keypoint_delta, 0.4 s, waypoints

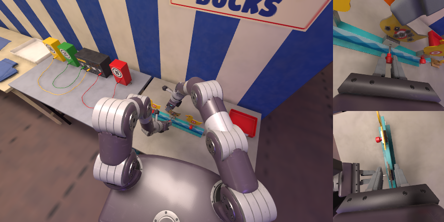R 15 756 520, -31 94 13, 43 2 90, 34. L 16 846 450, 53 66 53, 85 -35 -40, 19. Base. Camera 935, 0 84 54, 100 0 0

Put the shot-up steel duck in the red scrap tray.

R500534499499499501499499501 L486488471485507507517494492 B500500500
